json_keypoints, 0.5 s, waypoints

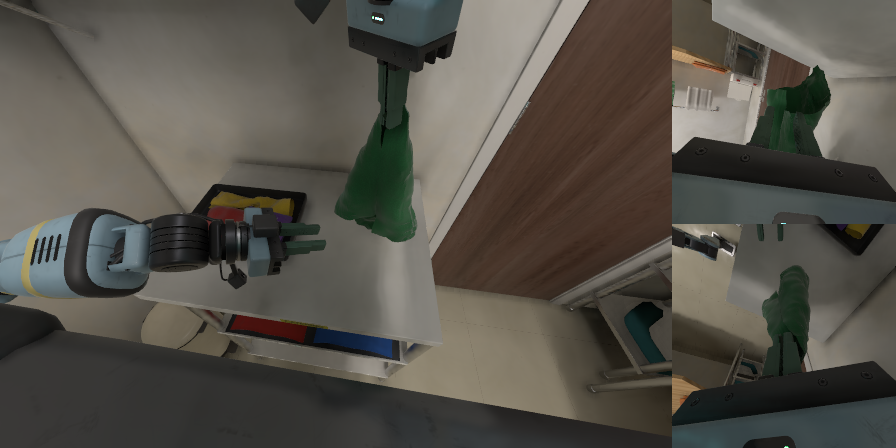R 494 -17 381, 12 -12 -99, 76 65 1, 2. L 420 85 184, 44 -83 -34, 88 47 0, 28. Base. Head 8 50. Camera 177 11 518, 64 9 -76, 15 -99 0
{"right": {"points": [480.3, -2.7, 499.6, 485.9, -24.5, 381.2, 502.4, -10.3, 381.4]}, "left": {"points": [367.0, 185.0, 224.7, 440.8, 96.2, 184.2, 398.6, 74.0, 184.1]}, "base": [0.0, 0.0, 0.000], "head": [0.146, 0.867]}

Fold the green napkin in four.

{"right": {"points": [480.4, -2.6, 499.6, 486.4, -24.1, 381.3, 501.8, -10.8, 381.4]}, "left": {"points": [371.9, 179.3, 214.0, 445.5, 88.3, 178.2, 403.1, 66.6, 178.0]}, "base": [0.0, -0.1, 0.000]}
